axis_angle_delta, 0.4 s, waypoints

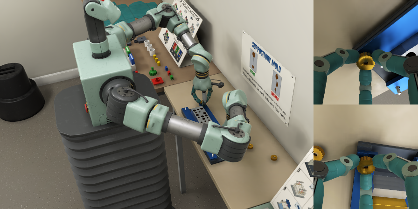R 463 -174 51, 0 0 -100, -93 36 0, 20, tips 0 -18 147, 15 10 147, -15 9 146. L 462 158 50, 0 0 -100, -19 -98 0, 20, tips 0 18 147, 16 -9 146, -15 -9 146. Base. Camera -49 -1193 1164, 16 78 -61, 96 -28 -10

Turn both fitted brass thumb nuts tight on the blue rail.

right position: 0.0 0.0 0.1; rotation: 0.00 0.00 -1.00 68.8; gripper: 0.5; thumb: 0.0 0.9 -0.4; index: -1.1 -0.8 -0.6; middle: 0.9 -0.6 -0.4
left position: 0.1 -0.1 0.1; rotation: 0.00 0.00 -1.00 68.8; gripper: 0.5; thumb: 0.0 -0.9 -0.4; index: -0.9 1.0 -0.6; middle: 1.0 0.5 -0.5
base: 0.0 0.0 0.0
